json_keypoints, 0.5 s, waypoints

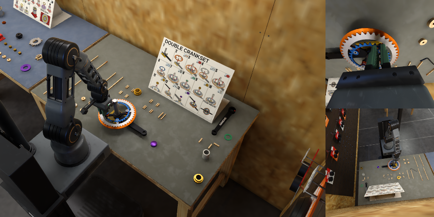R 324 64 86, 1 0 -100, -5 100 0, 8. Base. Camera -278 -723 1273, 51 36 -78, 58 -82 0
{"arm": {"points": [323.0, 63.5, 205.9, 324.4, 49.8, 85.9, 322.9, 78.1, 86.0]}, "base": [0.0, 0.0, 0.000]}

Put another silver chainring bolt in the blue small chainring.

{"arm": {"points": [323.4, 63.0, 196.3, 324.6, 53.3, 76.3, 323.6, 73.7, 76.4]}, "base": [-0.2, 0.0, 0.000]}
